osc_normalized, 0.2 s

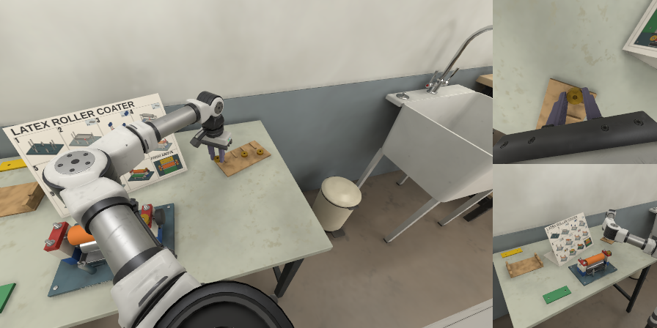R 804 -60 64, 1 0 -100, 60 80 1, 28. Base. Head -15 45. Camera 248 -22 579, 68 -19 -71, -27 -96 0

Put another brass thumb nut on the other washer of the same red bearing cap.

[-0.134, 0.141, 0.077, -0.014, -0.002, 0.454, 0.71, 0.000, 0.000, 0.000, 0.000, 0.000]
